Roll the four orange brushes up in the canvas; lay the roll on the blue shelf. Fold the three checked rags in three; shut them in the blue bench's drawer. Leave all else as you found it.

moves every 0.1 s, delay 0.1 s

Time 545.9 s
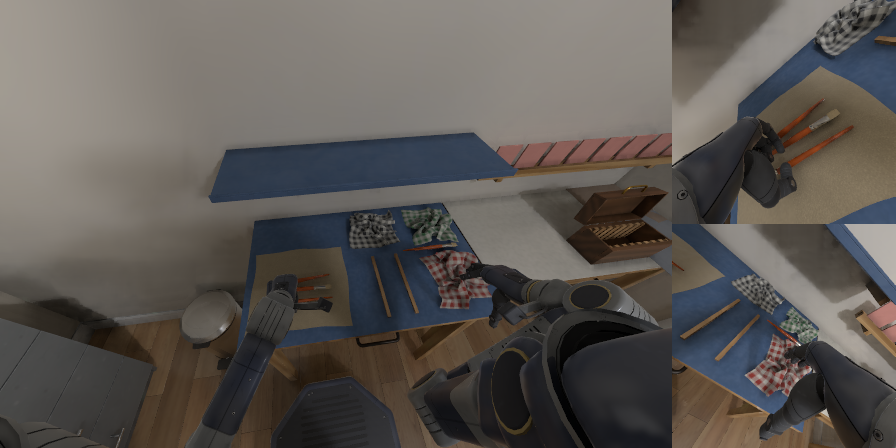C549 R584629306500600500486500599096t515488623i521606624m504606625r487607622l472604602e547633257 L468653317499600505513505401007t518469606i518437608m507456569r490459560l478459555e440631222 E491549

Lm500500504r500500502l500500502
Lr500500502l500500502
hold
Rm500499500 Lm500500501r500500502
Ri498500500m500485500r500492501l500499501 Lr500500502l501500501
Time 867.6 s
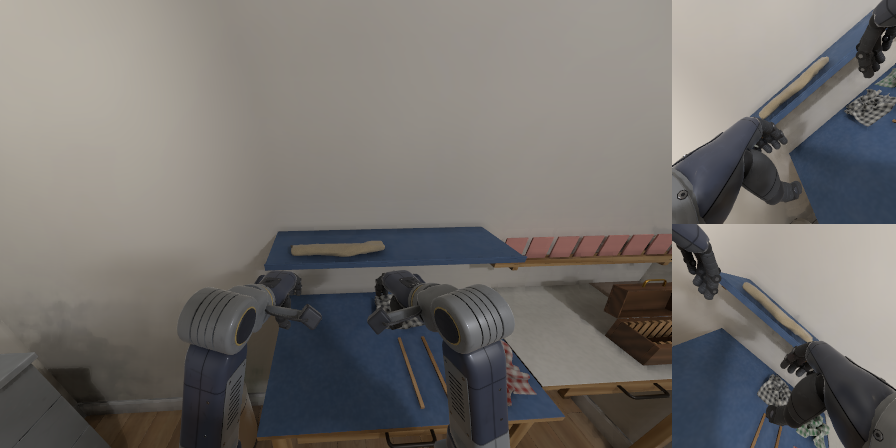C526 R528597339494594532481467593060t515509624i521584625m504584626r487585622l472587609e553631279 L473597340505595532486533406059t515490624i521416626m504416625r487415622l472413609e451630275 E497526

R508532477501500498500 L495532479501502504500
R508530478501499497500 L496530480501502504500
R506526481 L497525483501502503500
R505520485500500498500 L497520487501502502500
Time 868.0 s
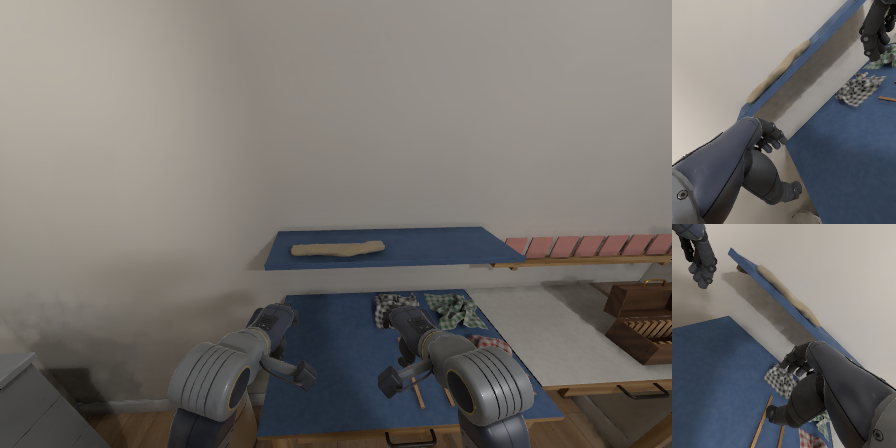C526 R531611330497594534479466592060t515509624i521584625m504584626r487585622l472587609e553640254 L471611332500594534481533408059t515490624i521416626m504416625r487415622l472413609e447639255 E497526

R504513490 L498514491500501502500
R502508494 L499508495
R501504498 L499503497
R500501499501499500500
